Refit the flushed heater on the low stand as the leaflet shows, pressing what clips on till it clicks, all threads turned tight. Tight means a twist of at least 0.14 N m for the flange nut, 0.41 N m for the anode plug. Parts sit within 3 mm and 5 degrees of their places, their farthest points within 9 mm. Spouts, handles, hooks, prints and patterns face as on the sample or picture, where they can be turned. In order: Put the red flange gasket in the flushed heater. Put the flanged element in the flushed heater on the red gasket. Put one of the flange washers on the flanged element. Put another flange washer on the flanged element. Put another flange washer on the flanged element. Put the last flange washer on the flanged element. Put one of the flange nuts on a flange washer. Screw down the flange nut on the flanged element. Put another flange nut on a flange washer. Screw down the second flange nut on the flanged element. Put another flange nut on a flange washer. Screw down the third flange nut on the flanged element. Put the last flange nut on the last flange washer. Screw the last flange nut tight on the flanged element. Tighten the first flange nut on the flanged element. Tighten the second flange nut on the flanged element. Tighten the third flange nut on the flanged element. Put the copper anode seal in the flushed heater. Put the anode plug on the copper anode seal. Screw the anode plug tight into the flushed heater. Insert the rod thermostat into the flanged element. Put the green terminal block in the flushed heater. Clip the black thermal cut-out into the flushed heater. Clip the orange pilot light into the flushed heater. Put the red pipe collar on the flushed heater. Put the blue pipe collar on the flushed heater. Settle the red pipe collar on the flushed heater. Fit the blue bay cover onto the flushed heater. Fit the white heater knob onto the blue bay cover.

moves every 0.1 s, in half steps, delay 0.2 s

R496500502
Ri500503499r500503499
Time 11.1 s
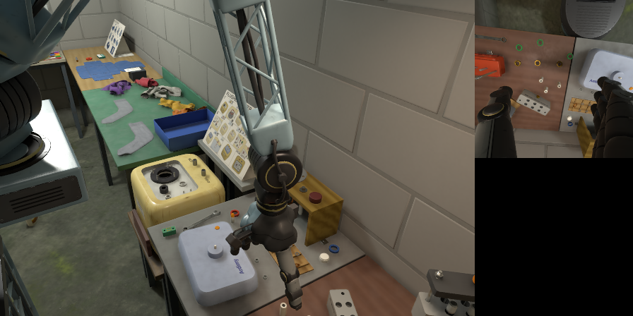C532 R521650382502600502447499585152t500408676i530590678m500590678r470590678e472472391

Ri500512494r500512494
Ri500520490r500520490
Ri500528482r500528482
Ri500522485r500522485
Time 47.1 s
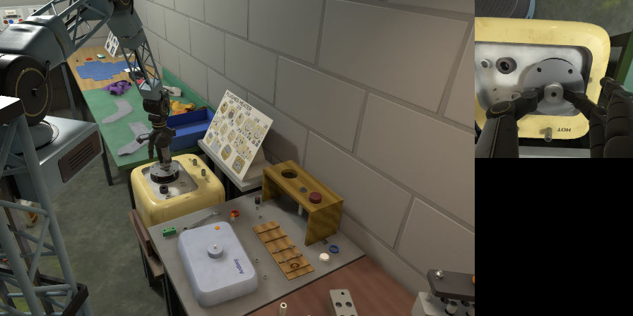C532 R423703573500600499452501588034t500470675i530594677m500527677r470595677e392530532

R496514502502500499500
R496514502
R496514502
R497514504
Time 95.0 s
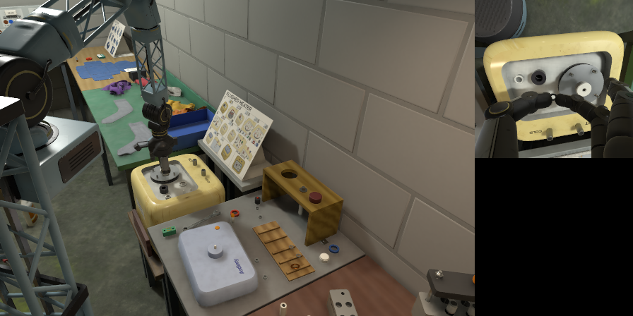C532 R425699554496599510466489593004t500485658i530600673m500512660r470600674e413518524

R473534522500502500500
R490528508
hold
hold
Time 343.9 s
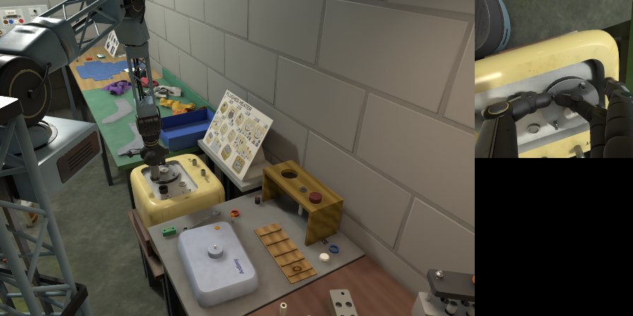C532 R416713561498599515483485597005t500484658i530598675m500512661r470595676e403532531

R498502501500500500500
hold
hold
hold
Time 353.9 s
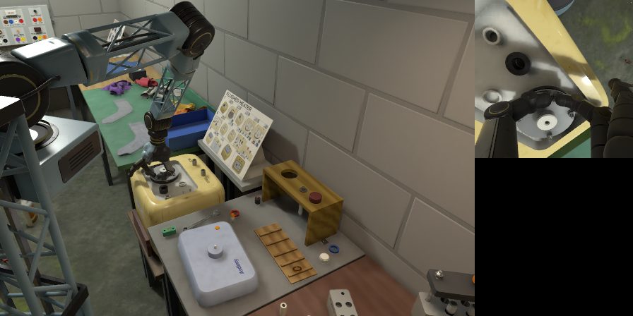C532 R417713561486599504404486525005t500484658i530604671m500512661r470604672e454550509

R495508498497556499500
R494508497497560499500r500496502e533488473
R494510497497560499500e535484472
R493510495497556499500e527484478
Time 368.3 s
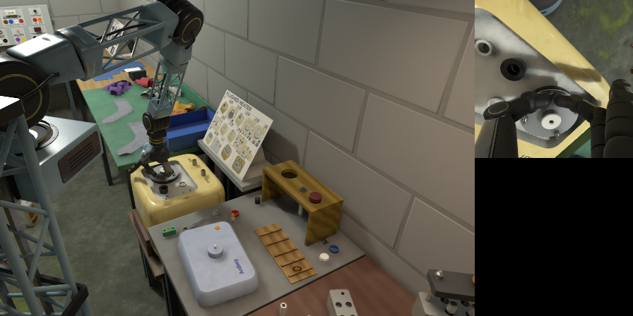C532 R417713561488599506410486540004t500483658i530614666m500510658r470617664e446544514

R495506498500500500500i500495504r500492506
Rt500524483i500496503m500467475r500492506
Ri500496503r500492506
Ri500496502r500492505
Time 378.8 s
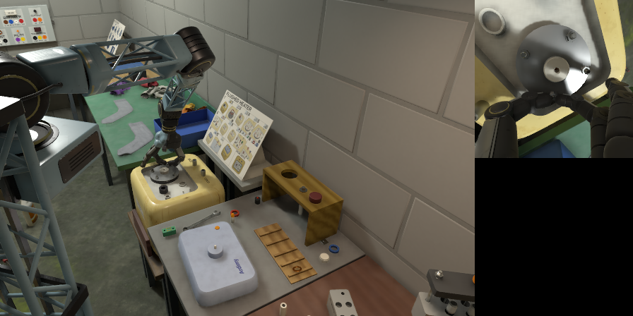C532 R424713586486599503402486510005t500485658i530601674m500512661r470606671e454565509

R496506500497574499500
R496506500498574501500r500496502e514462488
R496506500500570500500i500498501
R496506500499548498500
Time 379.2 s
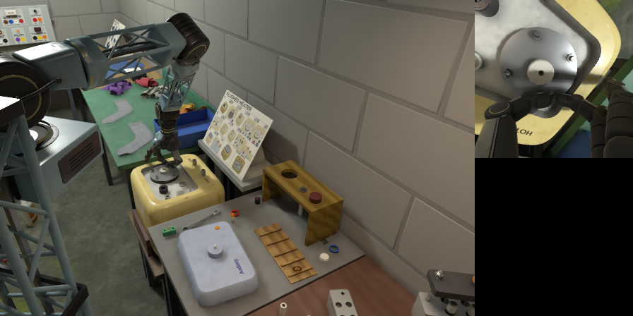C532 R424713586489599509419486557005t500485658i530598675m500512661r470600674e449557513

Ri500497501r500498501
hold
hold
hold
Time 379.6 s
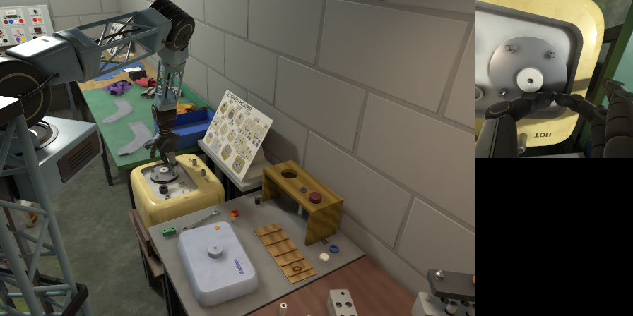C532 R424712586493599512444486581005t500485658i530596676m500512661r470598675e439549519

R496508500500498500500t500519487m500470477r500499500
R496508500501492502500t500508496m500487493
R496508500500472500500t500499500m500499500r500501500
R496508500498454501500m500501500
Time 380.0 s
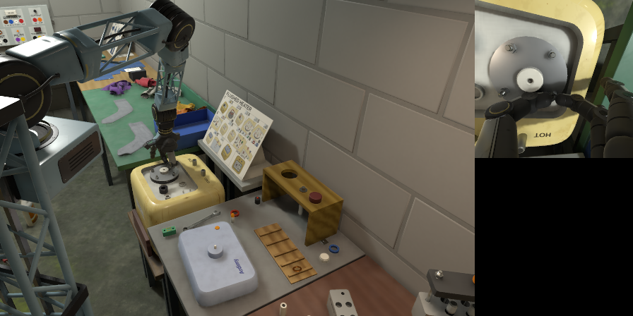C532 R424712586493599512443486581005t500485658i530594676m500512661r470597676e439549519

R496508500498438501500t500499500e624564414
R498506501500430500500t500499500m500502500e619568414
R499504503501428502500t500497500m500503500
R496506502500426500500t500496500m500505500
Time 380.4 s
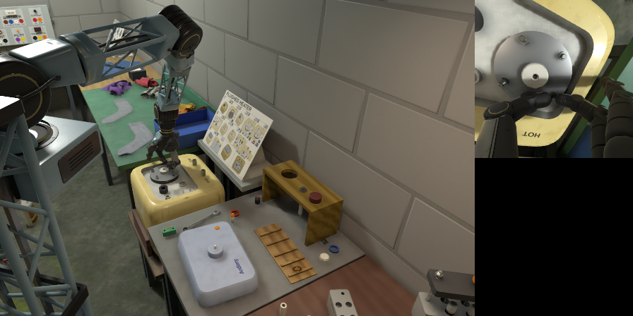C532 R424713586490599509422486561007t500483659i530595676m500513661r470598676e446555515

R496506500500424500500t500497500i500502499m500504500r500501499
R496504502500428500500t500504499i500530481m500496499r500527481e567552440
R498504501498454501500t500507499m500493499
R498504501
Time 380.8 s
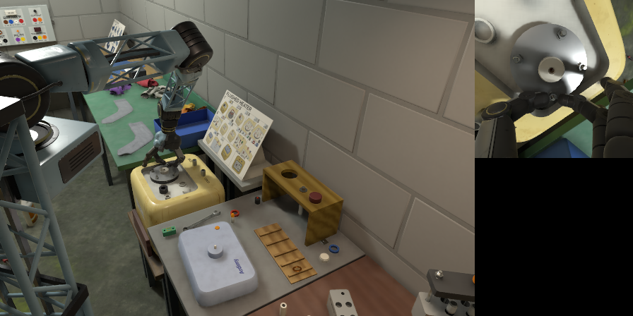C532 R424713586486599503402486512014t500480659i530595676m500517661r470598676e453564510

Rt500502500i500508493m500494500
Rt500504497i500502498m500492495r500501499
Rt500513491i500497502m500479485r500495505
Rt500521485i500494505m500469474r500493506
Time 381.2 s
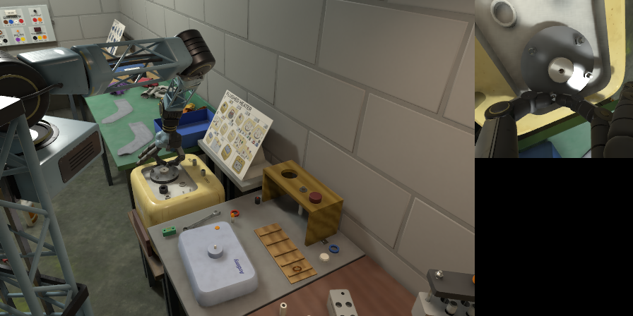C532 R424713586485599500401486492006t500484659i530624658m500513661r470624658e455568509

Rt500523483i500492506m500466471r500492506
Rt500524483i500494505m500464470r500492506
Ri500495503r500492506
Ri500498501r500492505
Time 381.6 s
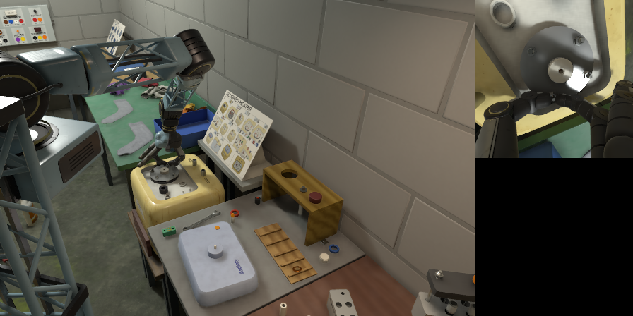C532 R424713585486599500401486492005t500484658i530614666m500512661r470618663e454567509

Ri500498501r500492505
Ri500494504r500492505
R496506502500502500500i500493504r500492505
R496506502500518500500i500495503r500492505
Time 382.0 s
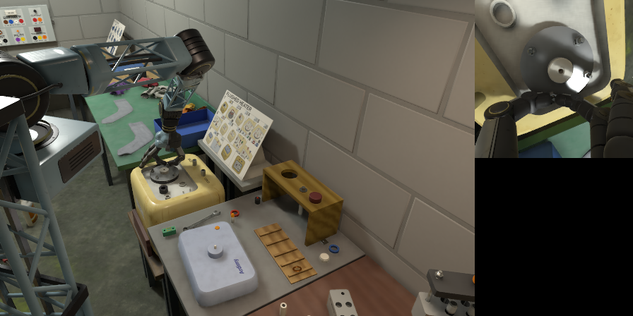C532 R424713585486599500401486493005t500484658i530609669m500512661r470608670e454567509

R496506502500538500500
R496506502500558500500i500497501r500497501
R496506500498570501500e535470472
R496506500497576499500
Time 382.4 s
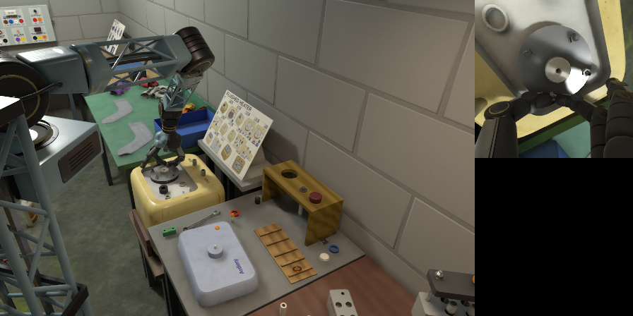C532 R424713586486599502401486505005t500484658i530603673m500512661r470599675e454565509

R496508500497576499500i500496502r500498501e503452496
R496506500497576499500e492448502
R497506499499576498500
R497506499499554498500
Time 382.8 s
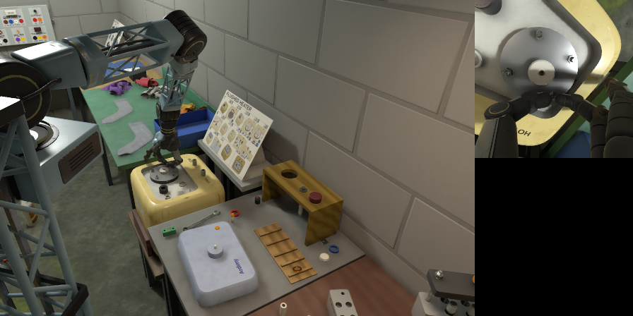C532 R424713586488599509417485555005t500484658i530599674m500512661r470598675e445554515

hold
R498506501498504501500
hold
hold
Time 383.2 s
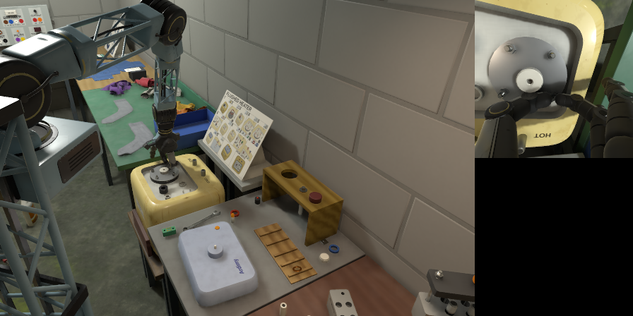C532 R424713586493599512444486581005t500484659i530597676m500512661r470596676e433546522

R496508500500496500500t500521486i500499500m500468475r500499500
R496508500500490500500t500509495m500485491
R496508500500472500500t500499500i500501500m500499500r500501500
R496508500500452500500i500501500m500501500r500501500e628548425
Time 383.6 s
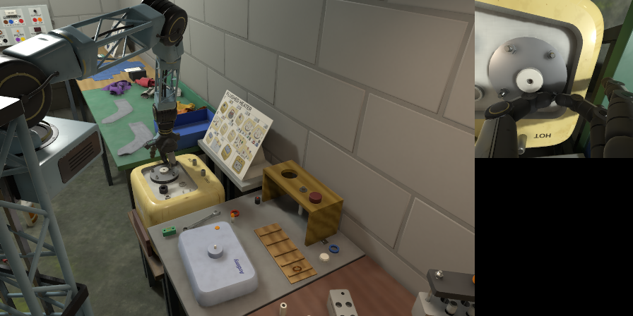C532 R424713586492599512443486581005t500484659i530596676m500512661r470595676e433547522

R496508500500436500500t500499500e640564414
R497508499498426501500t500499500m500502500
R498506501498422501500t500497500m500503500
R496504502500422500500t500495500m500505500
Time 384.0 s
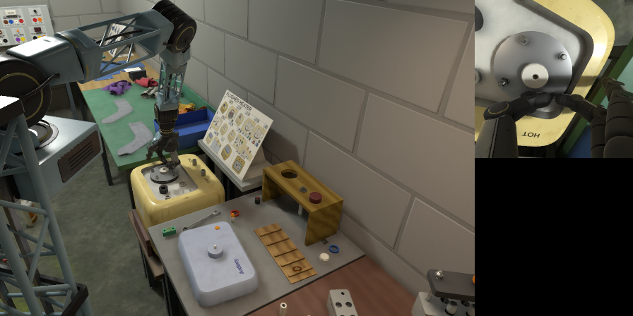C532 R424713586490599510422486561007t500483659i530597676m500513661r470596676e442552518

R496506502501422502500
R496506502500430500500t500502499i500528481m500495499r500529481
R498506501500460500500t500502499e568540444
R496504500
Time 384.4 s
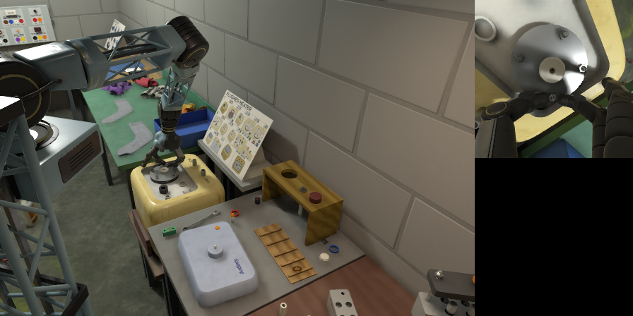C532 R423713586486599503401486509015t500479659i530597676m500517661r470596676e450561512

Rm500494499
Rt500504498i500501499m500494496r500501499
Ri500498501m500494496r500497503
Rt500505498i500497503m500493496r500495504
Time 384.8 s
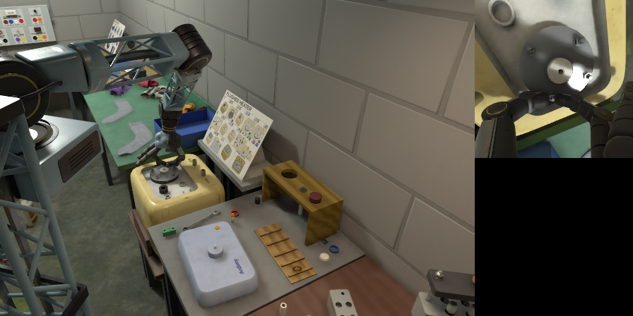C532 R424713585486599500401486491007t500481658i530624658m500511661r470624658e452565511

Rt500506498i500495504m500492496r500495504
Ri500494505m500491495r500497502
Rt500506497i500496503m500490494r500496503
Rt500506497i500496503m500489494r500496503
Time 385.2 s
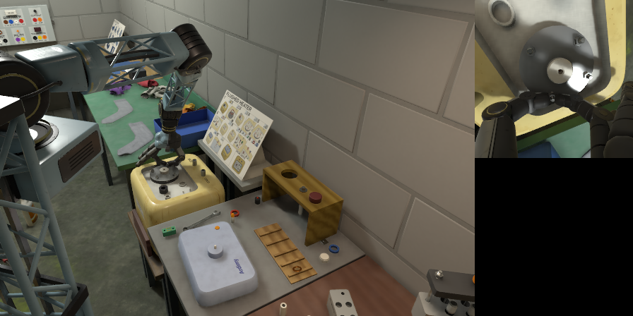C532 R424713585486599500401486491006t500482658i530621660m500511661r470619662e452564511

hold
Rt500507496i500497502m500488492r500497502
hold
Rt500508496i500497502m500486492r500498502
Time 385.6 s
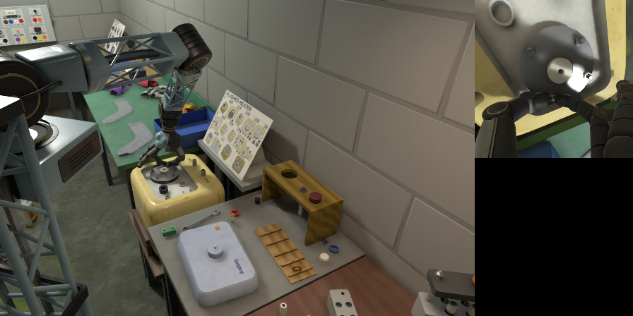C532 R424713585486599500401486492006t500482658i530615665m500511661r470614665e452564511

hold
R497504499t500509495m500485491r500498501
hold
Rt500510494i500498501m500484489
Ri500498502m500483489r500499501
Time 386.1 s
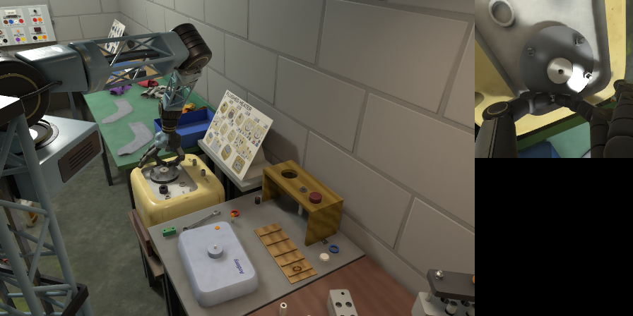C532 R424713585486599500401486492005t500482658i530613666m500511661r470612667e452564511

hold
Rt500511493i500498501m500482488r500498502
hold
Rt500512493i500499500m500481487r500498501
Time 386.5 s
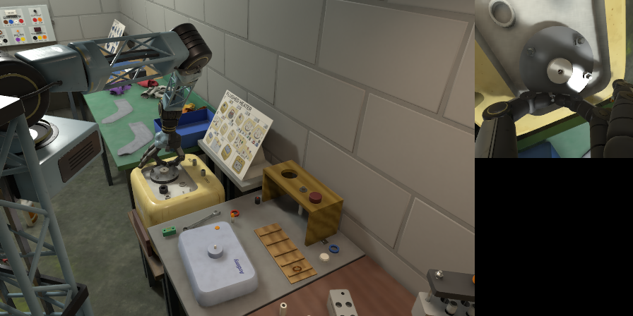C532 R424713585486599500401486492005t500482658i530611668m500511661r470611668e452564511

Ri500499501m500480487
Rt500513492i500498501m500479486
Rr500498501
Rt500514491i500498501m500478485
R498504501
Rt500515491i500499501m500477484r500498501
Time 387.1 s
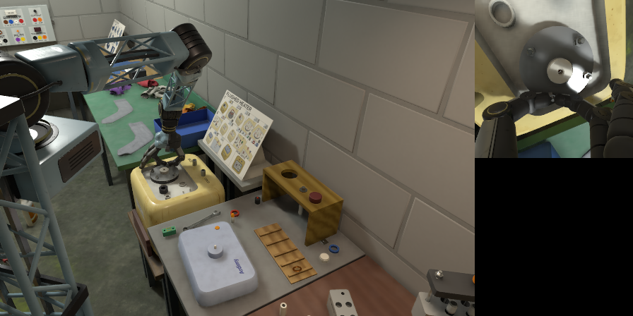C532 R424713585486599500401486492005t500482658i530607670m500511661r470607670e452564511

hold
Rt500516490i500498501m500475483r500498501
hold
Ri500498501m500474481r500498501
hold
R498502501t500517489i500498501m500473480r500498502
hold
Rt500518488i500497502m500472479r500497501
hold
Rt500518487m500471477r500498501
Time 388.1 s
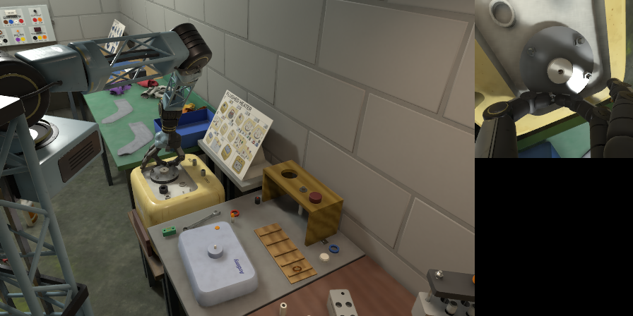C532 R424713585486599500401486492005t500483658i530603672m500511661r470604672e452564511

hold
Rt500519486i500498501m500469476r500499501
R498502501498512501500
R497502499498532501500t500520486i500498501m500468475r500498501
R497502499499554498500
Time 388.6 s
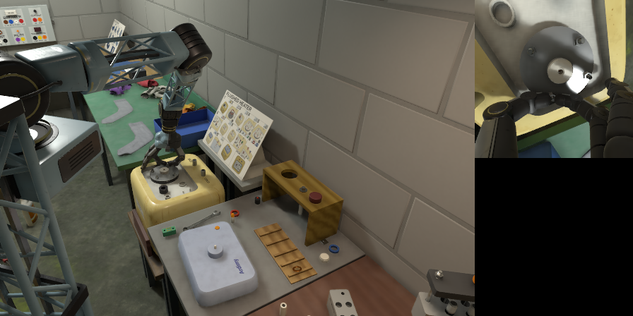C532 R424713585486599500401486492005t500483658i530601673m500511661r470601673e452564511

R497502499499570498500t500521485i500498501m500467473r500497501
R497502499500578500500
R497504499498578501500t500522484i500497501m500466472
R497504499497576499500m500466471r500499501e525472479
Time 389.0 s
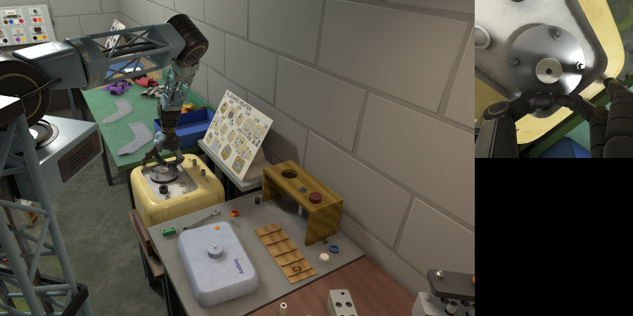C532 R424713586487599506407486533005t500483658i530599674m500511661r470598675e449559513

R496504497497576499500
R498504496499560498500t500522483i500498501m500465470r500498501
R498504496499530498500
hold
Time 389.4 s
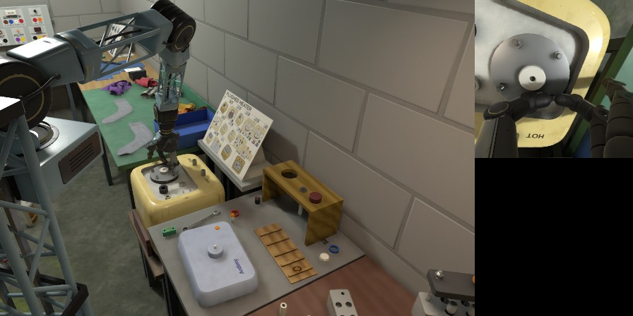C532 R424713586491599512437485576005t500483659i530596675m500511661r470597675e439550519

R498504496498502501500
hold
hold
hold
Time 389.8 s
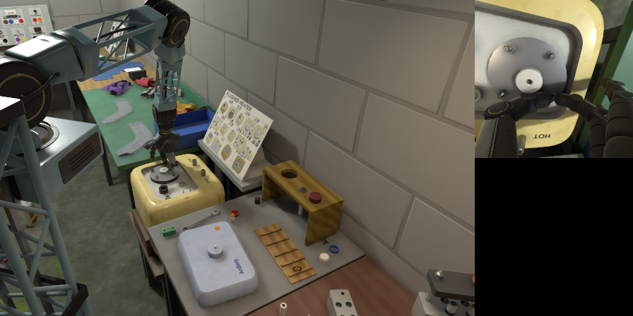C532 R424713586492599513443485581005t500483659i530595676m500511661r470595676e435547521

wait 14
R499504498498498501500t500518487m500470477r500499500
R500504500498492501500t500508496m500487493r500499500
R500504500498472501500t500499500m500499500r500501500
R500504500500452500500m500501500r500501500e624548423
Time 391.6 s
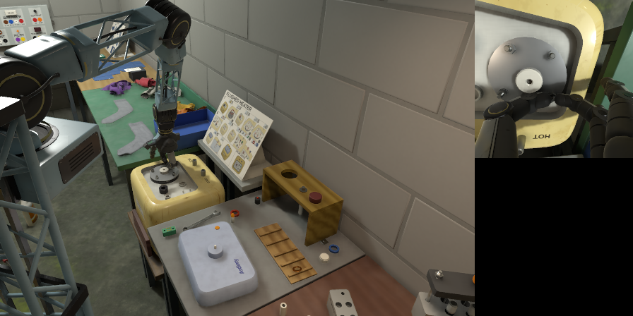C532 R424713586492599512442485580005t500483659i530595676m500511661r470595676e436548521

R500504500500436500500t500499500e633564413
R498504501500426500500t500498500m500501500
R497506499498422501500t500497500m500502499
R496506500498422501500t500496500i500509496m500506499r500508496
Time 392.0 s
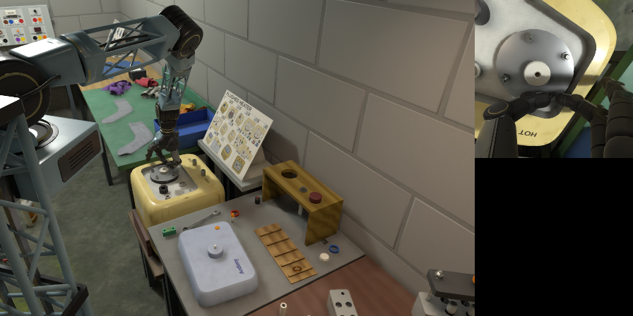C532 R424713586488599508418486555007t500482659i530595676m500513662r470596676e445554516

R496506502500422500500t500498500i500517491m500505498r500517491e577560437
R496504502500428500500t500504499i500528481m500496498r500528481
R496504502500456500500t500507499i500522484m500494499r500522484
Rm500495500
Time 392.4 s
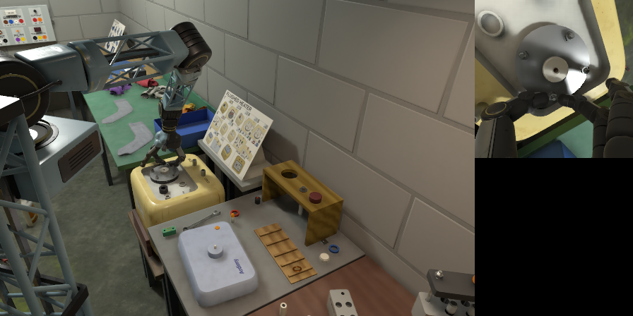C532 R424713586486599500401486502015t500479659i530606671m500518661r470607670e452563511

Rt500505500m500495500
Rt500501499i500501499m500496498r500501499
R496506500t500510493i500496504m500482488r500496504
Rt500518486i500493506m500471477r500493506
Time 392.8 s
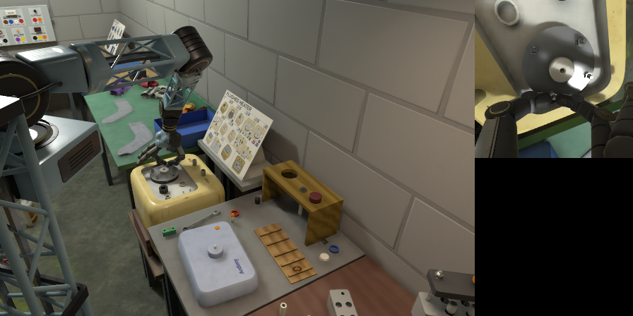C532 R424712586486599499402486489005t500484659i530624657m500513661r470624657e453566510

Rt500522483i500492506m500467473r500492506
Rt500522484i500492506m500468475r500492506
Rt500523483i500492506m500467474r500492506
Ri500492505r500492505
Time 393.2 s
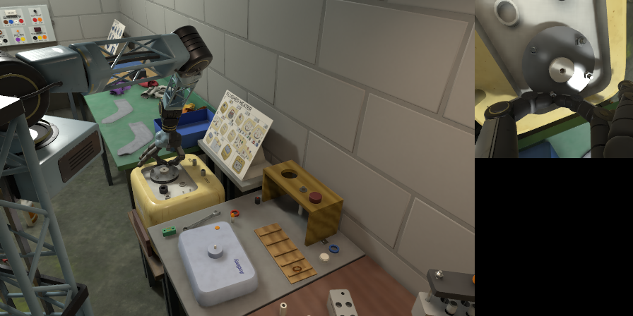C532 R424713586486599499401486490003t500485658i530617663m500511659r470617663e452566510

Ri500492505r500492505
R497500499500500500500i500492505r500492505
Ri500492505r500492505
Ri500492505r500492505
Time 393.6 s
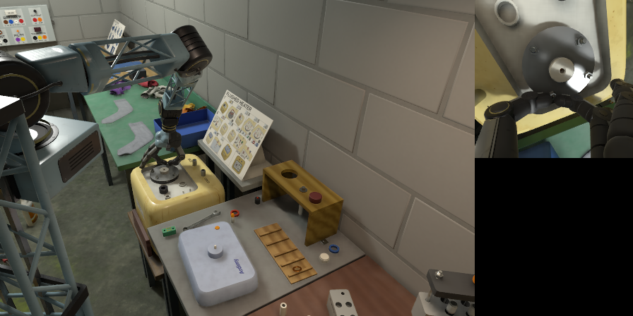C532 R424712586487599499401487489003t500485658i530608669m500511659r470608669e452566511

Ri500492504r500492504
hold
R497502499500508500500
R497502499500528500500i500497501r500497501
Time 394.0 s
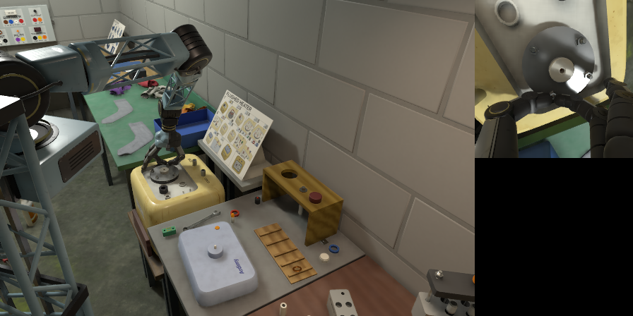C532 R424712586487599499401487489003t500484659i530598675m500510660r470598675e452565511

R497502499498552501500
R496502497498574501500
R497502499498572501500
R498502501500544500500
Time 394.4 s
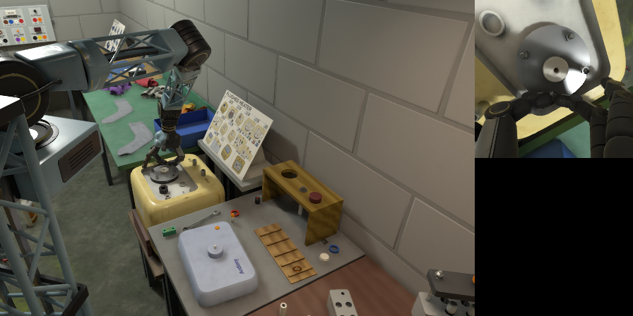C532 R424712586487599503402487514003t500485659i530595676m500510660r470595676e451562511

R498502501e514464488
Re519474485
hold
hold
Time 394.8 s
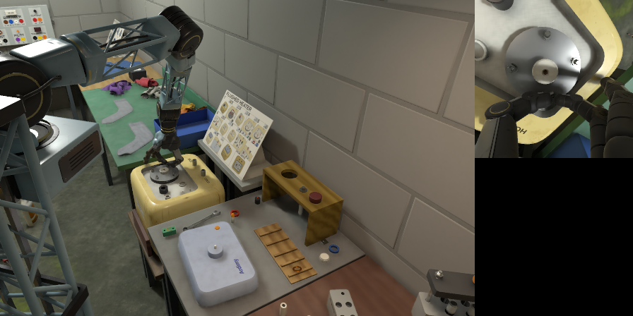C532 R424712585488599506409487540002t500485659i530594676m500511660r470594676e444554516

R499500498500500500500
hold
R499500498
hold
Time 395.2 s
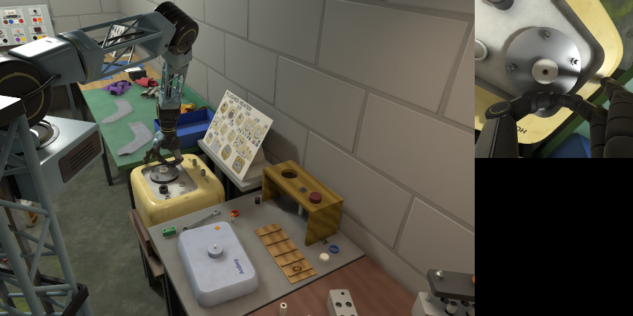C532 R424712585489599507409487540002t500485659i530594676m500511660r470594676e441551518

Rt500517488m500475483
R498502501t500505497m500492496
R498502501498502501500t500499500m500499500
Rm500501500
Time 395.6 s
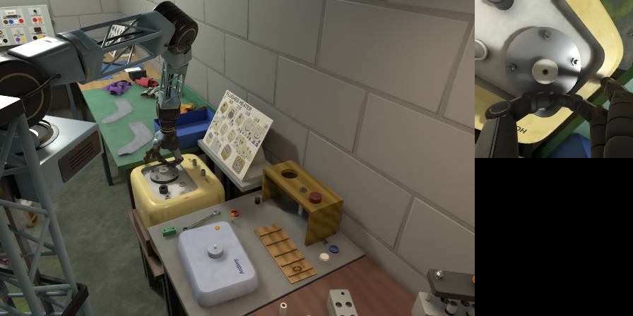C532 R424712585489599507409487540002t500485659i530594676m500511660r470594676e441551518

R498506501498500501500t500499500
Rt500498500m500502500
Rt500496500m500504500
Rt500495500i500511494m500506500r500511494
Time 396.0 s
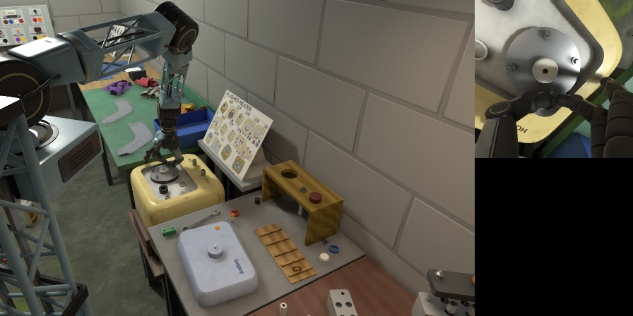C532 R424712586488599506409487540004t500484659i530594676m500511660r470594676e442551518

Rt500497500i500517491m500506500r500517491
Rt500499499i500517491m500503500r500517491
Ri500516490r500516490
R496508502499496498500i500514490m500499500r500514490
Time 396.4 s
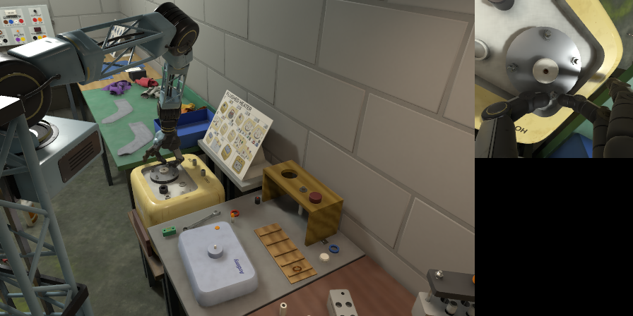C532 R424712586488599506409487540014t500480659i530606670m500517660r470606670e442552518

R496512502499490498500i500511491r500511491
R496512500497488499500i500507494r500507494
R497508499498488501500
R498504501i500504496r500504496
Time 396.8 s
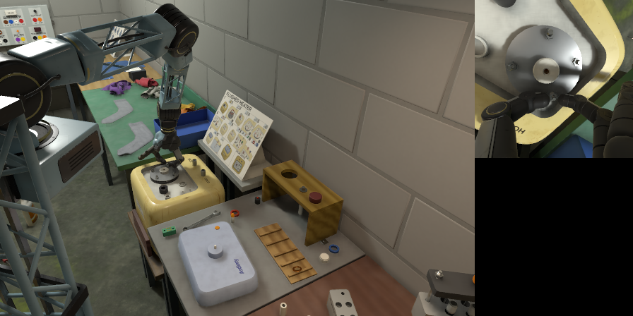C532 R424713586488599505408487536013t500481658i530622659m500517660r470622659e442553518

hold
R496504500499500498500
R496504500t500502500i500503497m500498500r500503497
Rt500505500m500495500r500503497
